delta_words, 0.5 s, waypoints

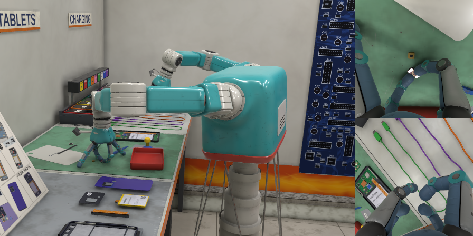R -90 388 1778, -35 94 2, 94 35 -2, 6, tips 0 0 123, 19 0 91, 0 19 91, -19 0 91. L -235 501 1297, 1 100 0, -74 1 67, 6, tips 0 10 111, 96 0 108, 0 -9 112, -92 0 112. Base. Camera 1303, 1 25 97, 100 -4 0

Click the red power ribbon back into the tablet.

R right 0 open 1i500500501m500501500r500500501 L up 11 close 5t500499499i495500504m500503498r499500499
